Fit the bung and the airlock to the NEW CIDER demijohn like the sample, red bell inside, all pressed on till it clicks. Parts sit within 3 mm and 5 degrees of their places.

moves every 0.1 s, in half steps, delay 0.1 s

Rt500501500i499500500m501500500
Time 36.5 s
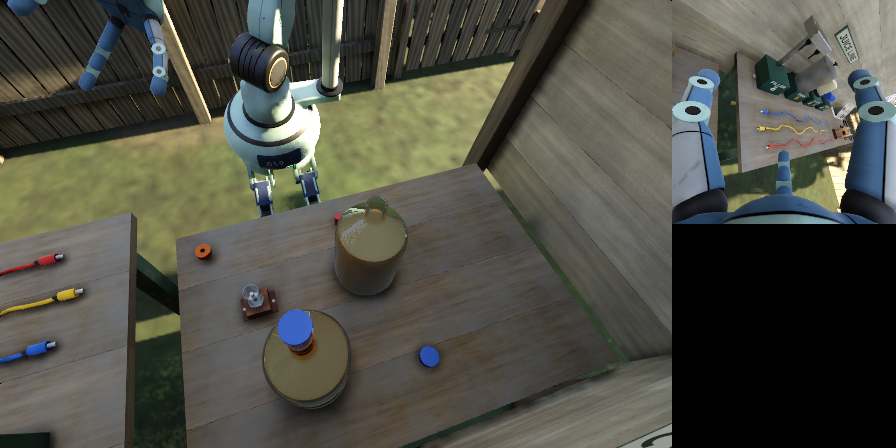C558 R419562350475530408406468515142t500418647i571541647m429541647e478541484

R504506498502498500500t500512500i490494500m510494500
R512516493504496498500
R523530487506492496500t500511499i491495499m509495499
R533542482510488493500t500507499i491495499m509495499
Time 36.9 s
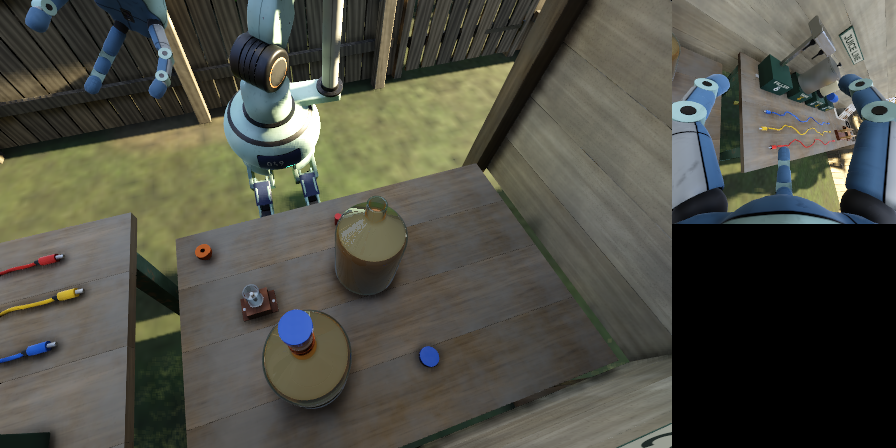C558 R422566348479533408405469511124t500430647i561535647m439535647e475541484

R543558480516484493500t500506500i490495500m510495500
R553572477520480491500t500505500i490494500m510494500
R557578477522478491500t500506500i489494500m511494500
R557584479524478493500t500507500i490494500m510494500
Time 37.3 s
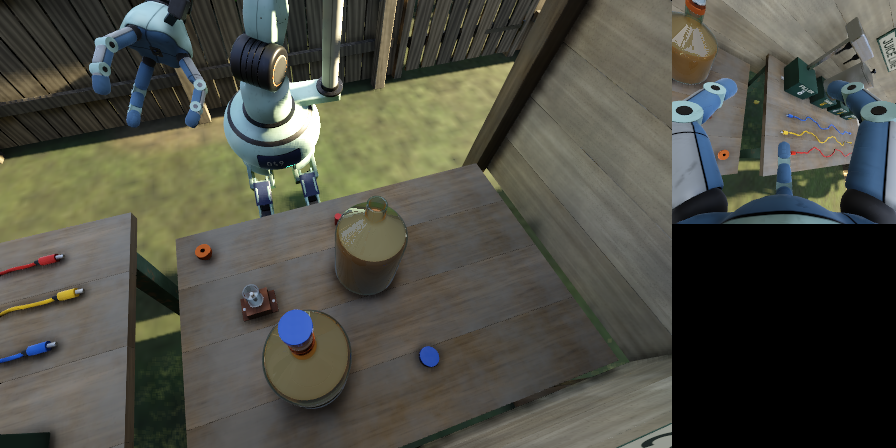C558 R432579344492544411404474496104t500437647i551529647m449529647e469538482

R553588479526480493500t500508500i490494500m510494500
R547594480528482493500t500508500i490494500m510494500
R529598480530486496500t500508500i490494500m510494500
R507598480532492498500t500509500i496497500m504497500
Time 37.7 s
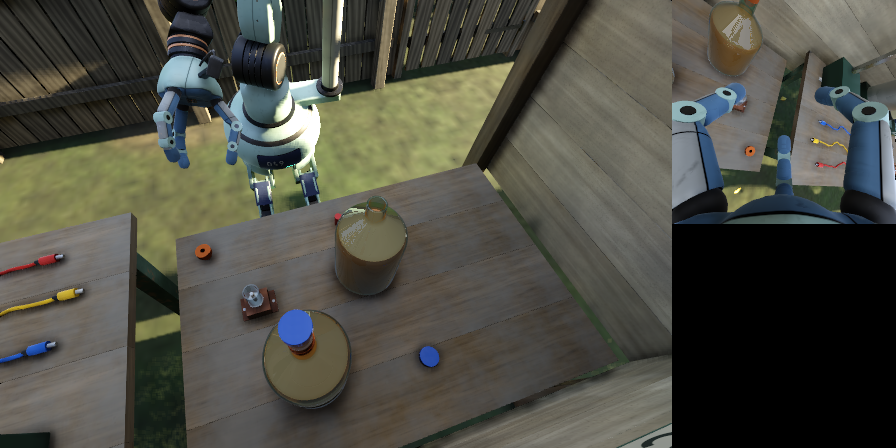C558 R443599340506561421404481478080t500446646i539522647m461522647e460534472

R483594479532498498500t500510500i496497500m504497500
R459592478532502500500t500512500i497498500m503498500
R441584481530506502500t500504500i493496499m507496499
R429580486528510505500t500518496i474486491m526486491
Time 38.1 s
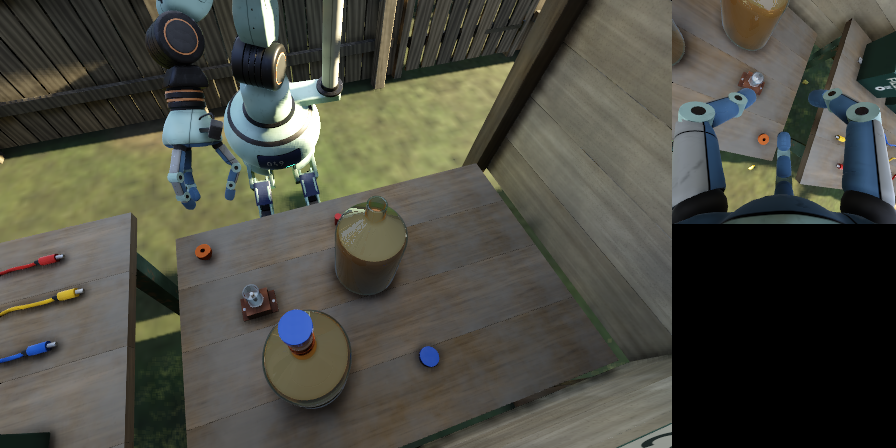C558 R436623336506580440404488474061t500459647i533519647m467519647e455531447

R427576492526512503500t500507499i491495498m509495498
R426578496526512503500t500522494i480488491m520488491
R430578502526510503500t500495502i514508504m486508504
R434582509526510503500
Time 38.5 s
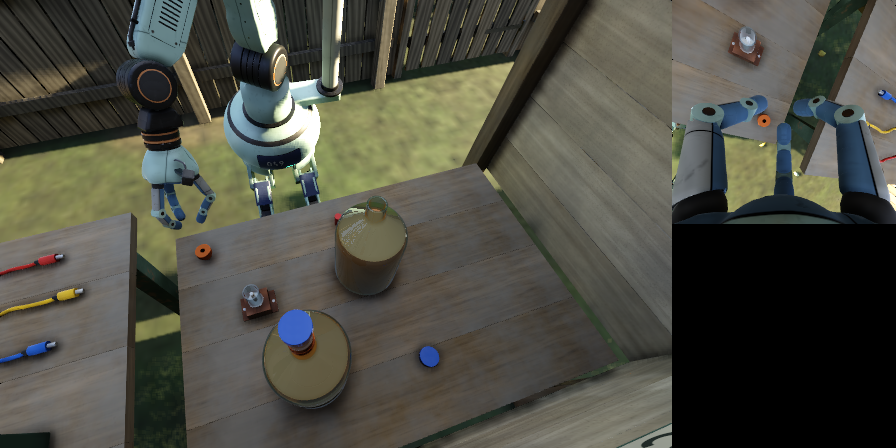C558 R422638335501589455403490479024t500475643i515509641m485509641e451533433

R443588517528508503500
R453592520528506501500t500495501
R463594524530504498500
R472598532532502498500
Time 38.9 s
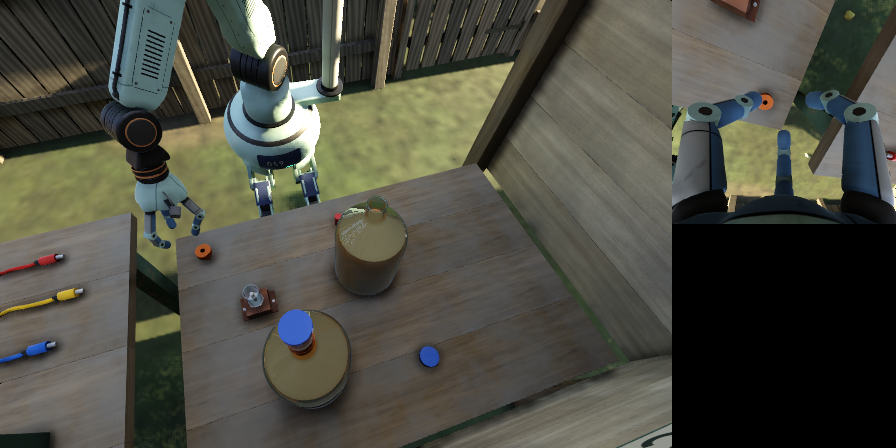C558 R410658340499597475402494483057t500464646i531518646m469518646e443539416

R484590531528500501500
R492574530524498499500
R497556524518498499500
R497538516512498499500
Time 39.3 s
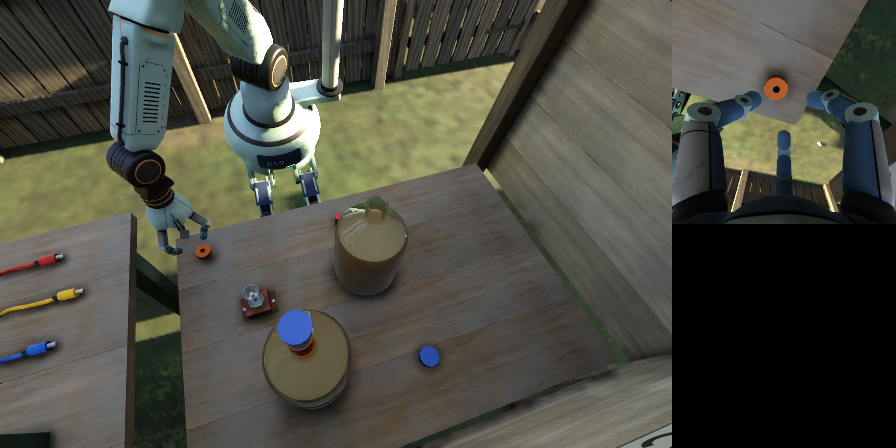C558 R406676347500600495402499481058t500463647i532518646m468518646e436547402

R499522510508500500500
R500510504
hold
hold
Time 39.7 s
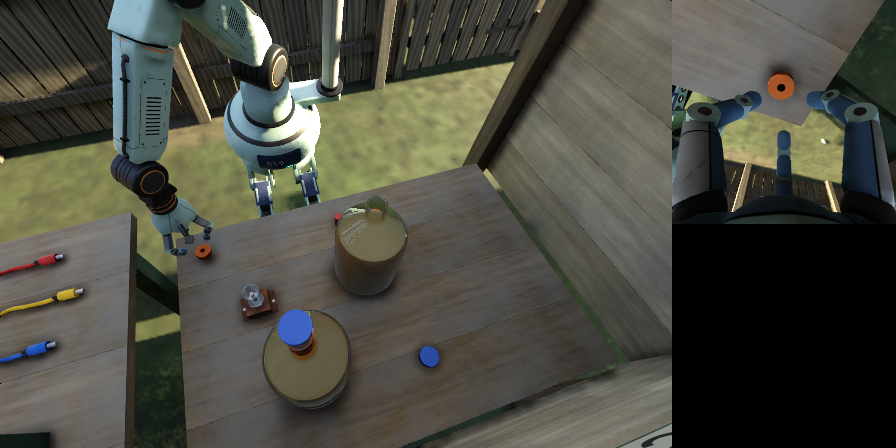C558 R406680349500600500402500481058t500463647i532518646m468518646e434550398

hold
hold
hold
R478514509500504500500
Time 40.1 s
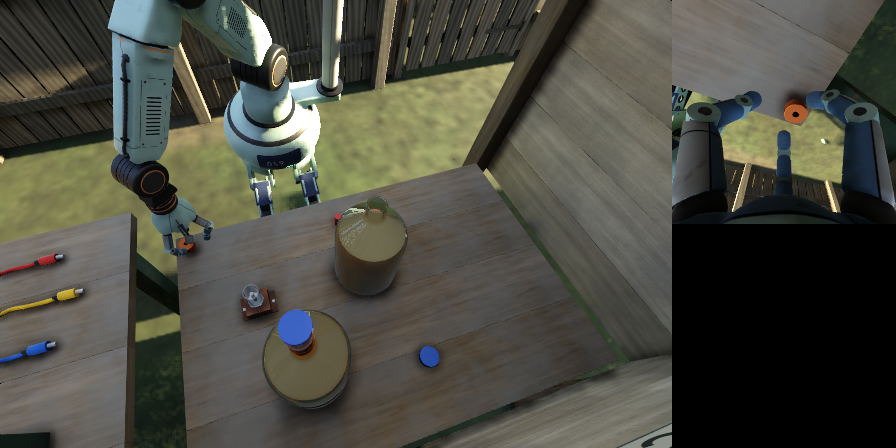C558 R406680349500600500402500481058t500463647i532518646m468518646e434550398

R459528518500510500500
R449536521500514500500
R455532518500514502500
R473520513
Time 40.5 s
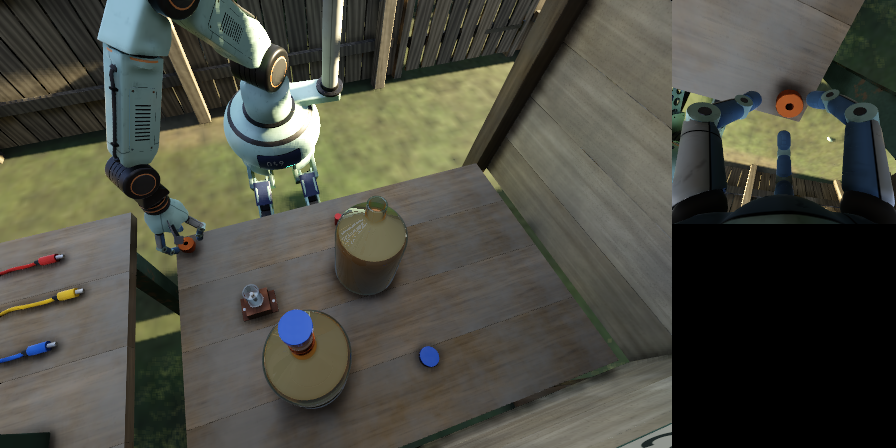C558 R398686353501600500401501489058t500463647i532518646m468518646e430553395

R492506504500502500500
hold
hold
R500514500
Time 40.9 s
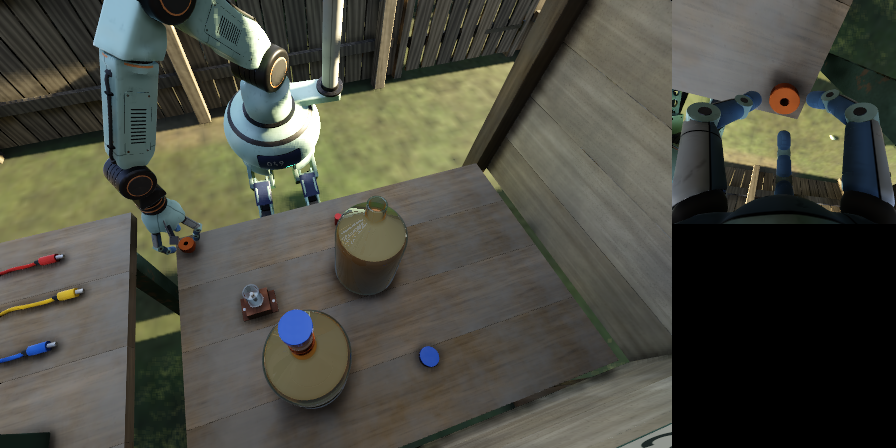C558 R396688354500600500400500491058t500463647i532518646m468518646e427554394

R500528500
R500534498
R500532498t500504500i497498500m503498500
R500526500t500511497i487493496m513493496
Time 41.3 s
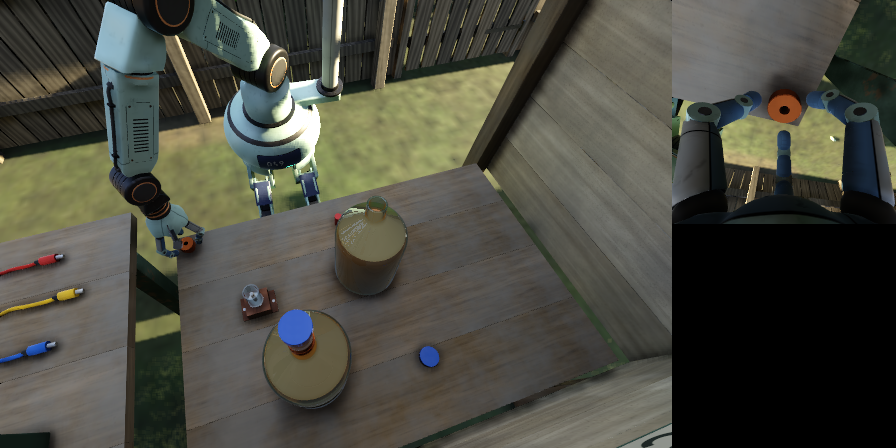C558 R396693354500600500400500491058t500463647i532518646m468518646e426557392

R502518500t500503500i497498500m503498500
R502510500t500513496i484491494m516491494
Rt500496501i504502502m496502502
Rt500496501
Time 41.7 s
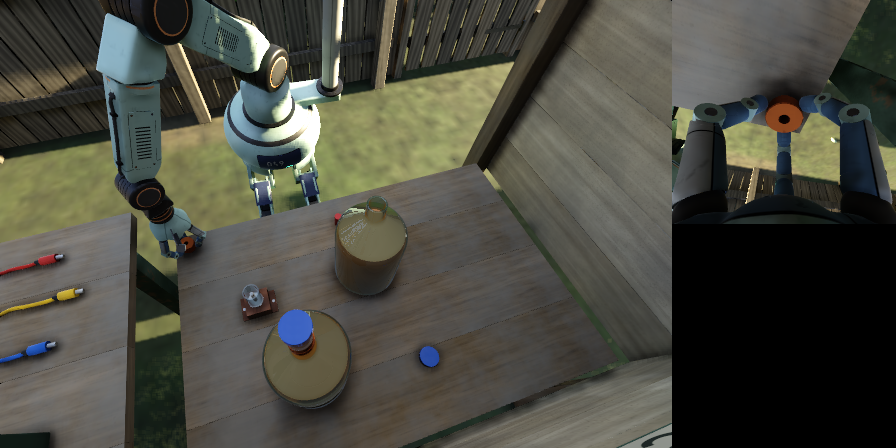C558 R396697354500600500400500491038t500473645i523513644m477513644e425560389

Rt500503500i496498500m504498500
Rt500523491i473485486m527485486
Rt500537480i458476468m542476468
Rt500504499i493496498m507496498
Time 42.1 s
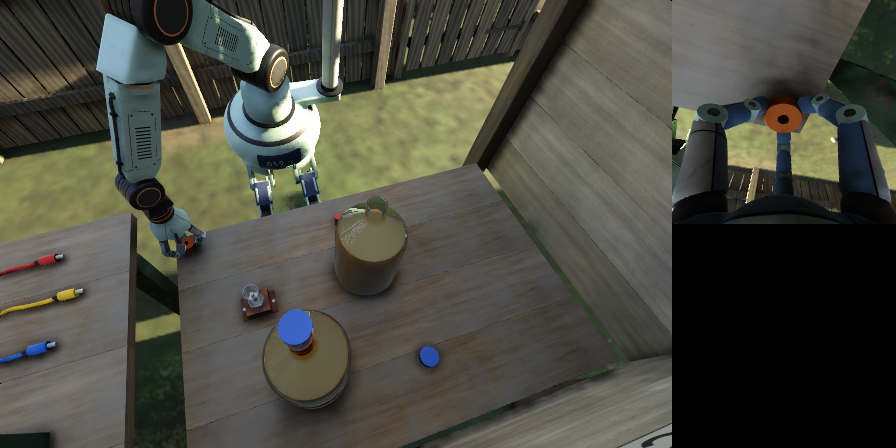C558 R396697354500600500400500491034t500474645i522512645m478512645e425560389

Rt500519491i476486486m524486486
Rt500532481i462478470m538478470
Rt500536477i458476463m542476463
hold
hold
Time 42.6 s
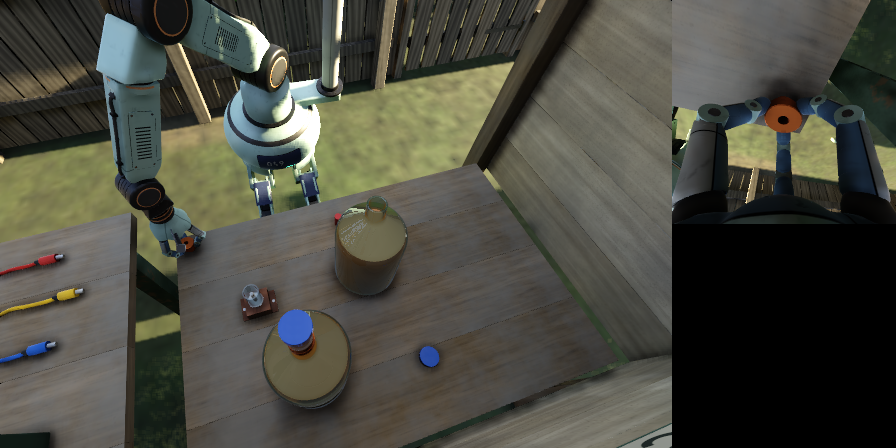C558 R396697354500600500400500491032t500475644i520512644m480511644e425560389

R500486500i461475465m541477464
R500470500
R508452500500498500500
R518438499498496502500
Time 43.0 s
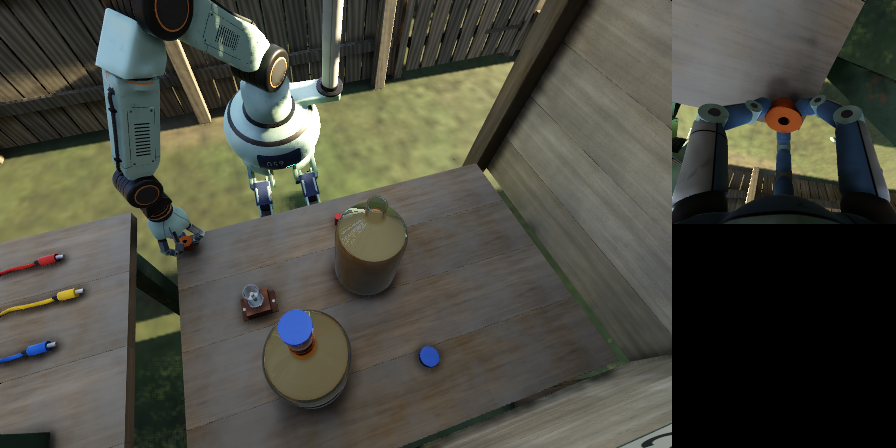C558 R396694354500600500400500491030t500476644i519512644m480511644e426558391

R536426496492494504500
R556420495488490505500
R568424496486484505500
R574428494484480507500
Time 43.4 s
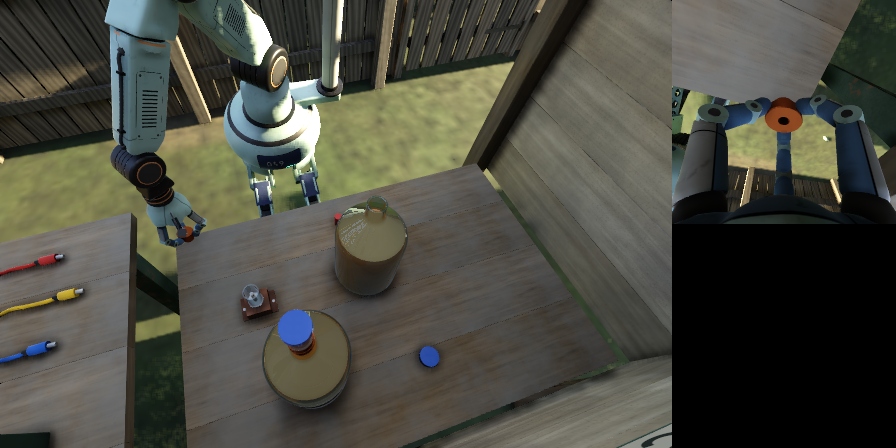C558 R403678353497600495401497486030t500476644i519512644m480511644e435547402

R574436494480478507500
R570442496480476507500
R572444496482472505500
R572446494484472505500
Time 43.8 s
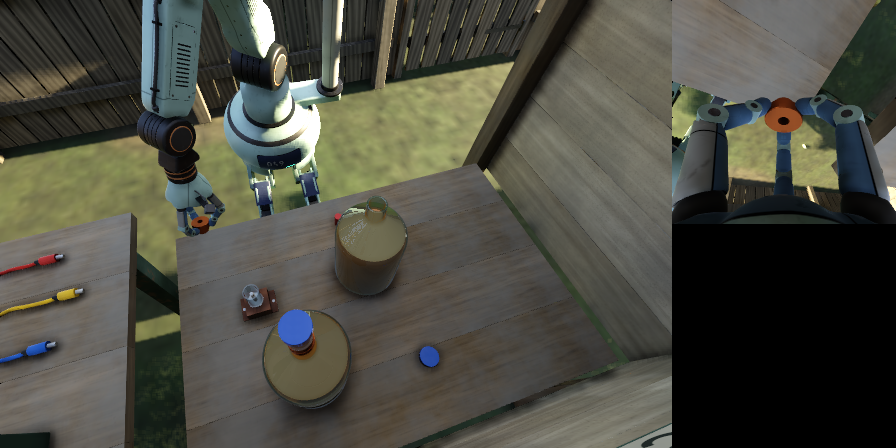C558 R419664351494598480405488471030t500476644i519512644m480511644e446538418

R576444494486470505500
R578444494488470503500
R580444496490470503500
R580442496490470503500
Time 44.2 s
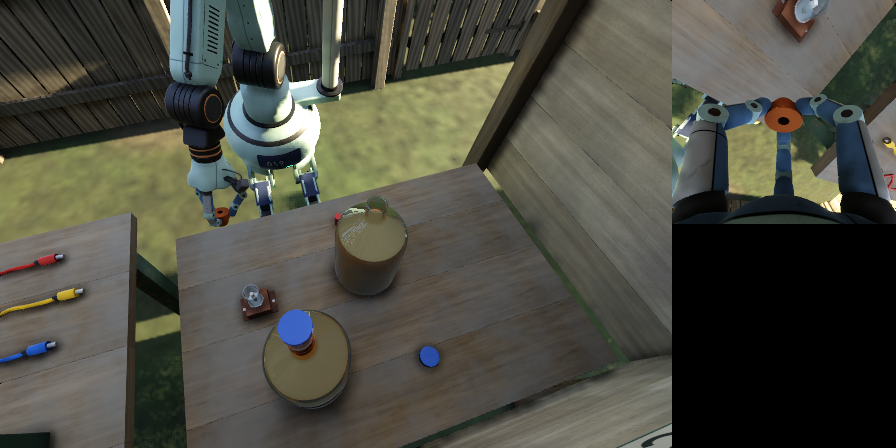C558 R436652350496595468414480452030t500476644i520511644m480511644e452533433

R580442496490470503500
R580444496490470501500
R582444496490468501500
R582446496490470501500
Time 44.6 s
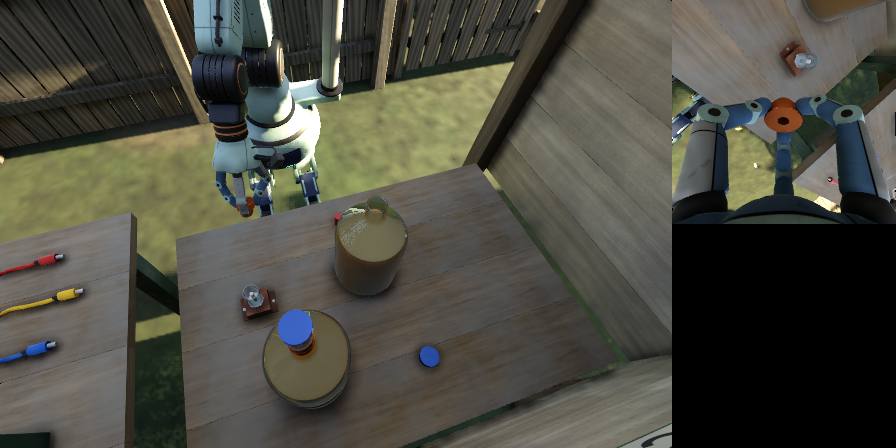C558 R453639349502592461428474436030t500476644i520511644m480511644e452531445

R584448494492470502500
R584452494496470502500
R582454494504470504500
R578460494514472505500
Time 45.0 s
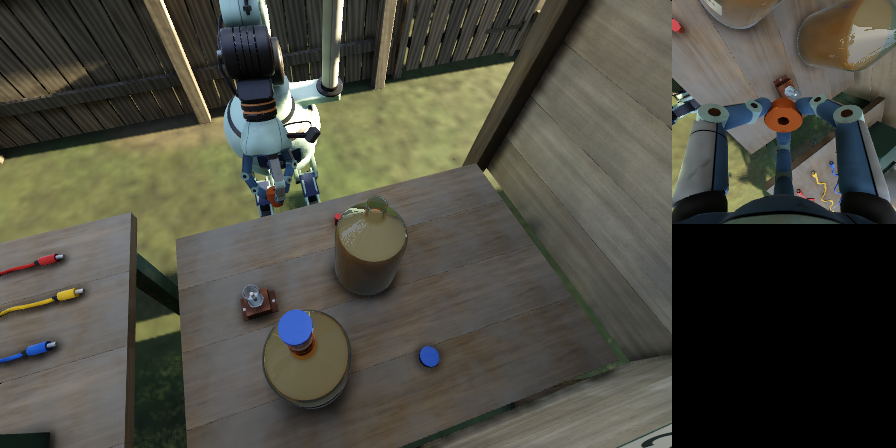C558 R472627347509590457445468423030t500476644i520511644m480511644e448531450

R576466492522476507500
R576470490524478509500
R578472490526480509500
R580474490529482511500
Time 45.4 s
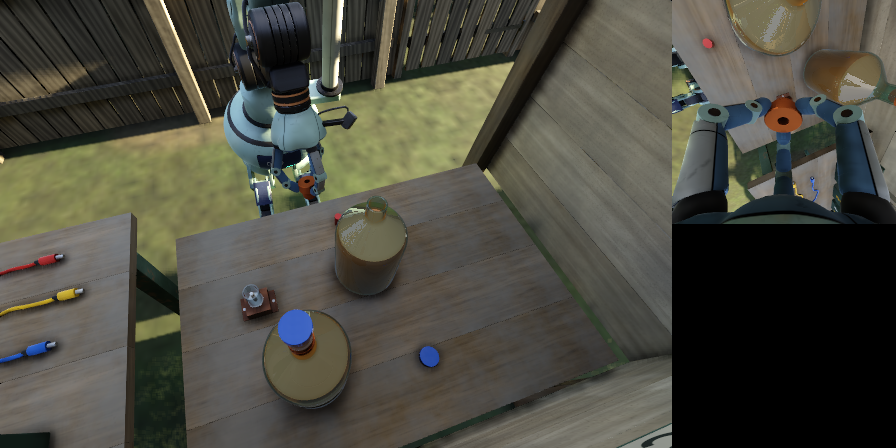C558 R488619346510595472462477410030t500476644i520511644m480511644e450532440

R583478488529484511500
R585482488527488511500
R578486490520492509500
R566490493514494507500
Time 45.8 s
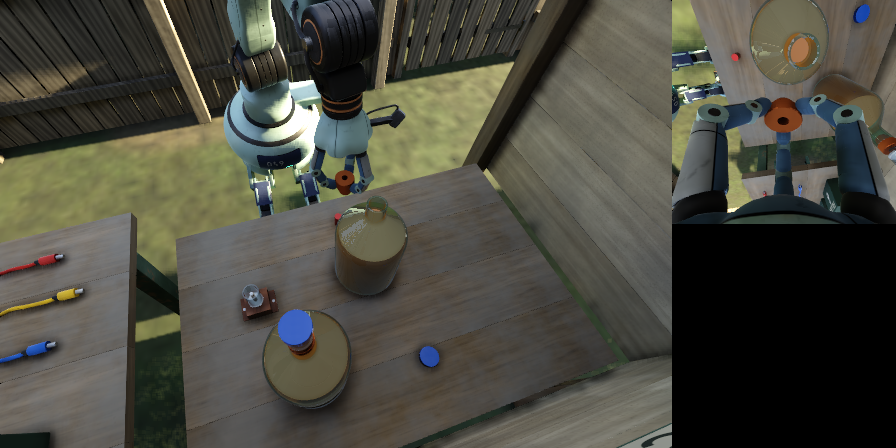C558 R506614344504600493474494404030t500476644i520511644m480511644e460537422

R550496495508496504500
R536502496t500534479i461475464
R518502497
hold
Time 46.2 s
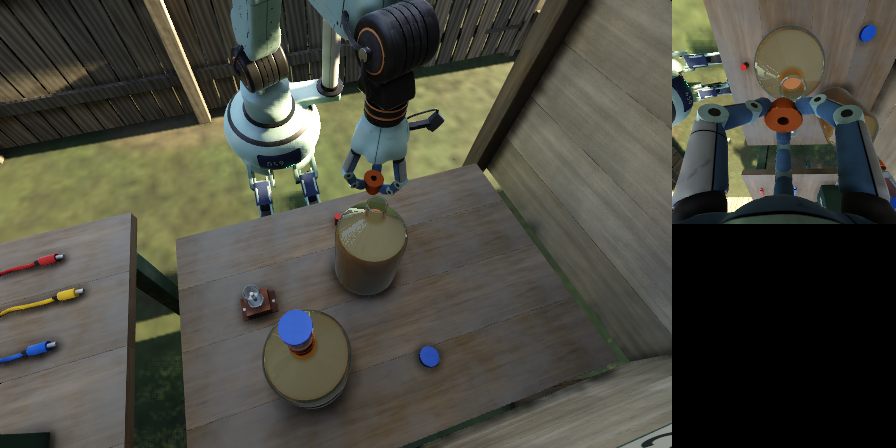C558 R518613343500600500477500403030t500476644i520511644m480511644e468542414

hold
hold
R504516492
R507532486502500500500
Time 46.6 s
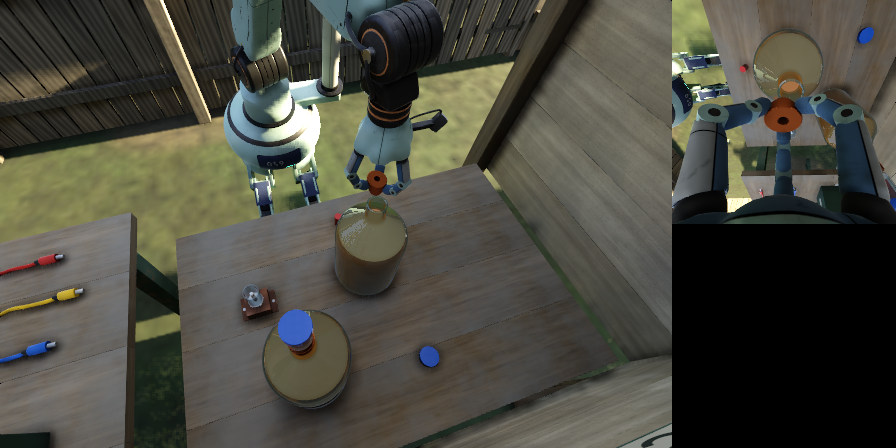C558 R519614343500600500477500403030t500476644i520511644m480511644e468542414

R507538486
R504534492
R502530498
R500526500
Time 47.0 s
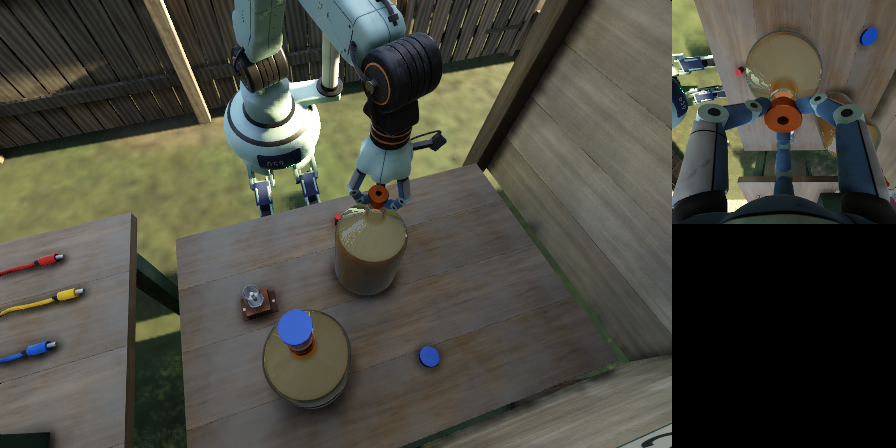C558 R520622340500600501477501403031t500475644i520511644m480511644e470545410

R500522500
R500518500
R500510500
hold
